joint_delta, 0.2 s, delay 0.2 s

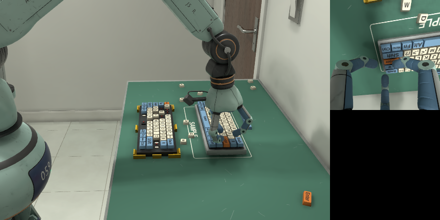R joints -7 42 93 -3 34 -42, 570 70 61, 12 -1 -99, 61 79 7, 36, tips 0 -26 133, 22 13 133, -22 13 133. Torso joints 318. Base. Camera 379 -752 540, 3 90 -43, 100 -4 0

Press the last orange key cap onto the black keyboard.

R578565369497528487501t500500501i500500500m499499500 B500500500
